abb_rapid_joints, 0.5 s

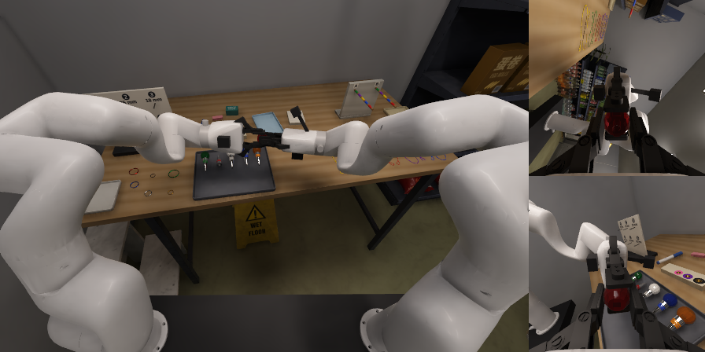R joints 33 11 -22 125 106 76 -116, 546 -14 178, 17 98 -3, 92 -17 -34, 33. L joints 14 19 -7 113 95 87 -22, 552 19 177, -4 -100 -2, 34 -3 94, 33. Camera -24 -1 644, 66 0 -75, -1 -100 0
T_ROB_R: MoveAbsJ [32.5,10.7,-21.7,124.7,106.4,76.4,-115.5], vmax, fine, tool0;
T_ROB_R: g_MoveTo 33.1;
T_ROB_L: MoveAbsJ [14.2,19.1,-7.0,113.5,94.6,86.9,-22.3], vmax, fine, tool0;
T_ROB_L: g_MoveTo 32.8;

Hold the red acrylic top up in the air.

T_ROB_R: g_MoveTo 0.4;
T_ROB_L: g_MoveTo 45.2;
